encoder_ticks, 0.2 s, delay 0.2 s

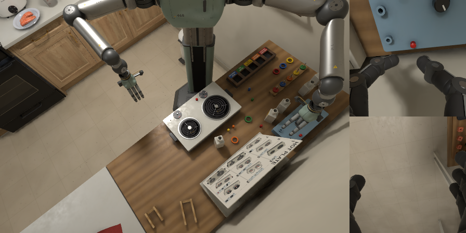R joints 94 71 -111 125 -75 -9 104, 388 -341 184, 0 0 -100, 78 62 0, 115, tips 0 -67 145, 23 66 147, 0 66 147, -23 66 147. L joints 99 68 -122 75 -64 5 43, 520 583 173, 7 7 -100, -56 83 1, 22, tips 0 21 145, 23 -97 132, 0 -19 146, -23 -90 140. Torso joints 918. Base. Camera 964 122 1204, -38 -17 -91, -13 98 -13
3114,2851,788,3467,1197,1947,3233,115,0,-67,145,23,66,147,0,66,147,-23,66,147,3175,2816,662,2902,1317,2103,2539,22,0,21,145,23,-97,132,0,-19,146,-23,-90,140,918,0,0,2048

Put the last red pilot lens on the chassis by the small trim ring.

3116,2852,789,3470,1195,1949,3234,115,0,-67,145,23,65,147,0,66,147,-23,65,147,3028,2736,669,2699,1452,2193,2604,22,0,21,145,23,-97,133,0,-18,147,-23,-91,139,916,0,0,2048
